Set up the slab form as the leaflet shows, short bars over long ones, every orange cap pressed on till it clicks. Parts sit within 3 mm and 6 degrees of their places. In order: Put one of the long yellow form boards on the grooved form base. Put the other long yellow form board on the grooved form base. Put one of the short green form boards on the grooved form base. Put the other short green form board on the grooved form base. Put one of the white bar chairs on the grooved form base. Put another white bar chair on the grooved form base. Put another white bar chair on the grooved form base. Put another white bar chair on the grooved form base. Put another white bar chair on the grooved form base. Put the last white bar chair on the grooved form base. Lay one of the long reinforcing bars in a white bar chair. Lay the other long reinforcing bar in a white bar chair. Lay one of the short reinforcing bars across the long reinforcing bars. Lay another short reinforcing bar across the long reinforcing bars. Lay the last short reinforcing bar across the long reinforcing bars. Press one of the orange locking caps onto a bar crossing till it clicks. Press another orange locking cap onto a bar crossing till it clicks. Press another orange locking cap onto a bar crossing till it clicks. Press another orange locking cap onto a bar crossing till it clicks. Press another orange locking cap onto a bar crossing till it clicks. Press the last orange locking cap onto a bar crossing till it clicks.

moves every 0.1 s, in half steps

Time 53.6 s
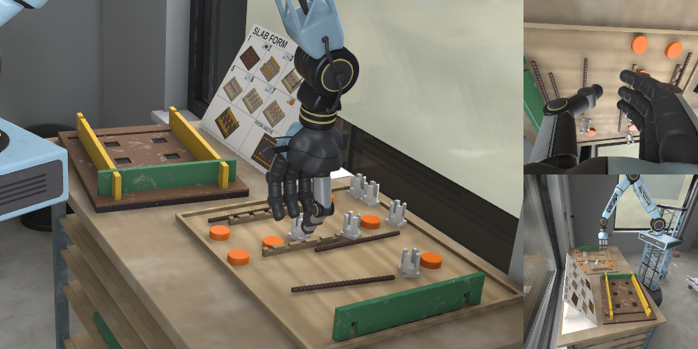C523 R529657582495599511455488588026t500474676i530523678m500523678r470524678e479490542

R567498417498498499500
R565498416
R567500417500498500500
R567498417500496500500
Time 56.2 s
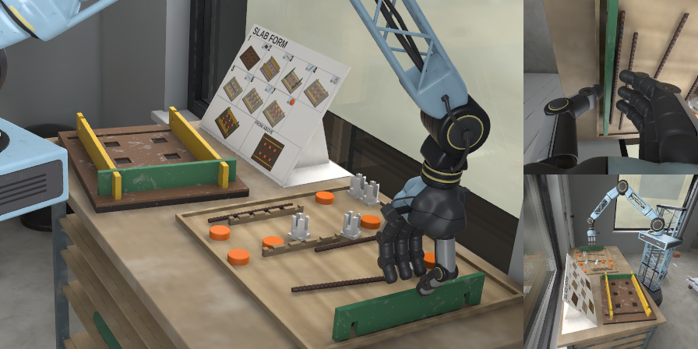C523 R573667552494599510452489587024t500476676i530523678m500523678r470522678e500513524

hold
hold
R501516498
R501532498500502500500
R500538500
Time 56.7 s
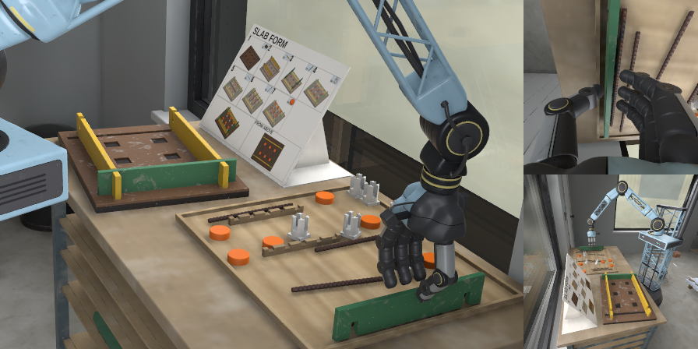C523 R573670552495599510452489587024t500475676i530523678m500523678r470523678e502515524

R500532500
R500518500501500498500
hold
hold
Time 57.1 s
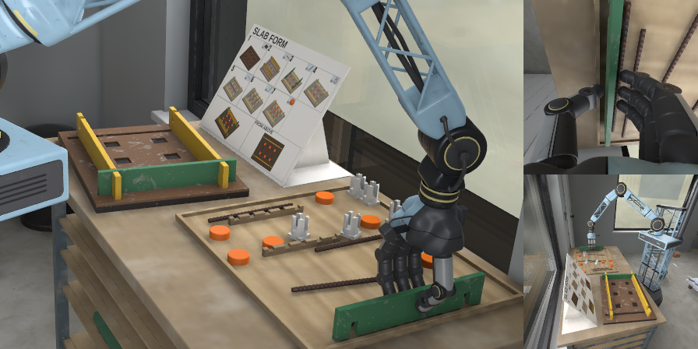C523 R573675552495599510452489587024t500475676i530523678m500523678r470523678e503518524

hold
Rt500502500i500499500m500499500r500498500
Rt500505500i500496500m500496500r500495500
Rr500495500
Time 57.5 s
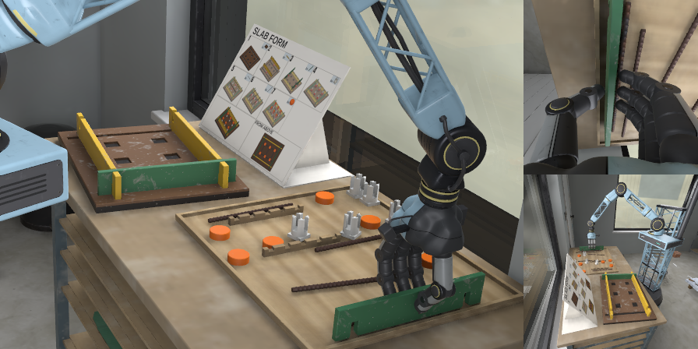C523 R573674552495599510452489587019t500478676i530521678m500521678r470520678e503518524

Rt500505500i500496500m500496500r500495500
Rt500505500i500496500m500496500r500495500
Rt500505500i500496500m500496500r500495500
Rt500505500i500496500m500496500r500495500
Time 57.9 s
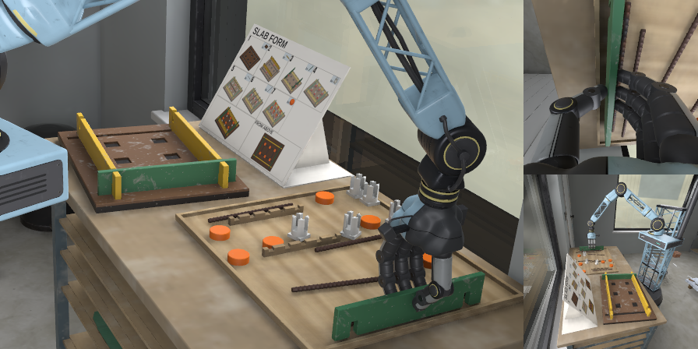C523 R573674552495599510452489587010t500483676i530516678m500516678r470515679e503518524

Rt500499500i500496500m500495500r500499500
Rt500501499i500501500m500499500r500498499
Rt500514494i500494498m500494498r500492497
Rt500528486i500488495m500488495r500486494
Rt500536480i500482492m500482492r500481492
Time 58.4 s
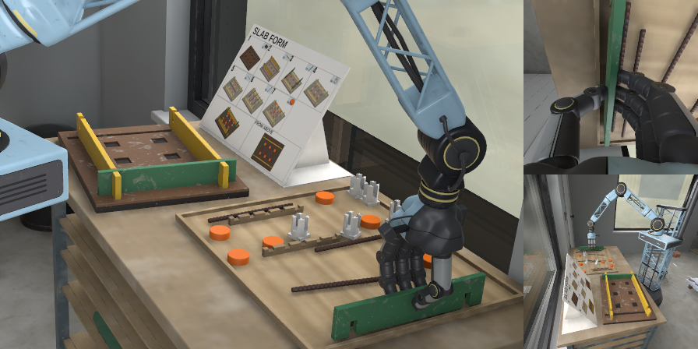C523 R573675552495599510452489587007t500484675i530515678m500514678r470514678e503518524

Rt500534480i500482492r500481491
Rt500533481i500481492r500480491
Rm500482492
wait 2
R500478500
R500456500
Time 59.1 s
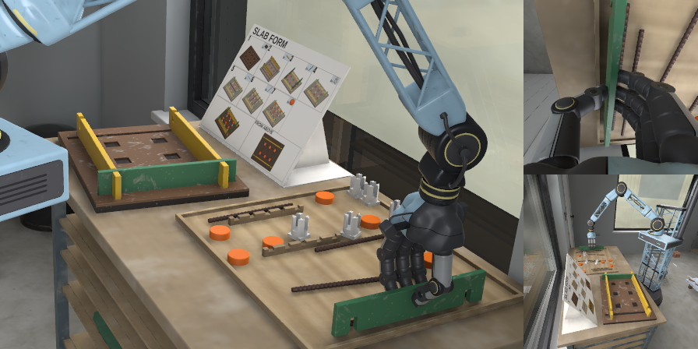C523 R573672552495599510452489587006t500486675i530515678m500514678r470513678e503517524

R498436499e474462506
R494432505
R477444533
R453462562499502502500
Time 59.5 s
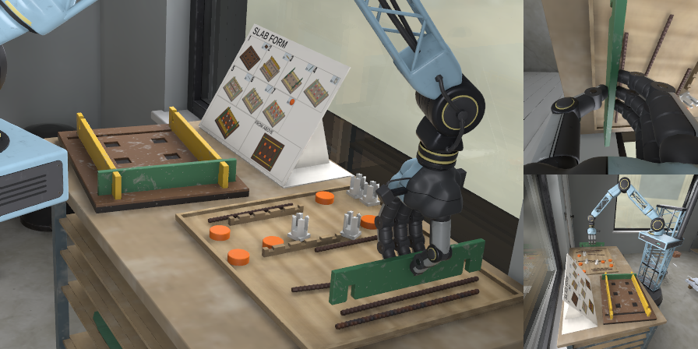C523 R570659557495599510453489587006t500486675i530515678m500514678r470513678e496508526

R439480582
R437490588
R434494588502502501500
R434494588
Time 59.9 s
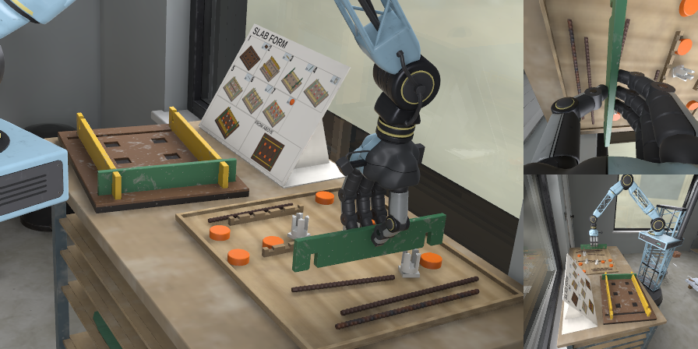C523 R556657575495599510454489588006t500486675i530515678m500514678r470513678e490501536

R433494590
R433494590
R433494590
R434494588500502500500
